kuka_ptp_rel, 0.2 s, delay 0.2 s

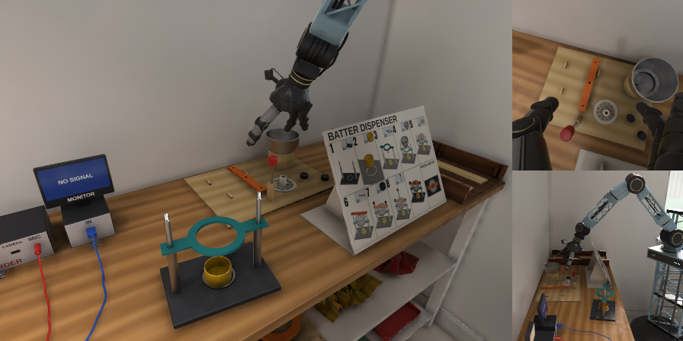R joints 21 39 -16 103 52 19 34, 731 -406 191, 42 -15 -90, -37 -93 -2, 138, tips 0 -81 176, 30 125 157, 0 80 178, -30 123 159. Torso joints 547. Camera 465 406 520, 32 -82 -47, -93 -37 2

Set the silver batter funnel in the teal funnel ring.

PTP_REL {A1 4.27, A2 1.63, A3 3.98, A4 -1.45, A5 4.23, A6 -7.12, A7 -0.29}
GRIP(138.4)
